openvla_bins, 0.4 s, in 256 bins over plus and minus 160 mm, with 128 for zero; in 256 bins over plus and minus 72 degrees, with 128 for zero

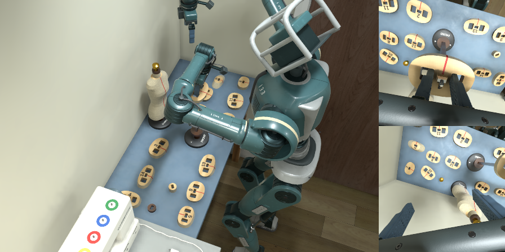R -1 -398 1754, 1 62 78, 17 77 -61, 110. L 37 -148 1713, -10 60 80, -35 73 -59, 30. Base. Camera 1567, 0 -63 -78

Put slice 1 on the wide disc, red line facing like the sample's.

128 128 128 128 128 128 255 129 146 149 145 94 156 65 128 128 128
